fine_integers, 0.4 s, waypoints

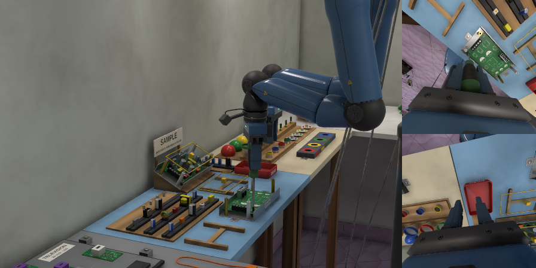R 422 -230 125, 0 0 -100, -10 100 0, 32. L 294 176 161, 0 0 -100, 59 -81 0, 31. Base. Camera -392 1637 650, 49 -84 -24, -86 -50 -1
42241,-23005,12451,-1511,31374,-30,3237,29377,17558,16102,-29867,-9701,-2,3051,0,0,0

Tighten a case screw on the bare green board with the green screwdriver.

42234,-23027,12450,-1510,31376,-29,3237,29323,17659,16077,-30975,-5618,-26,0,2,9,0
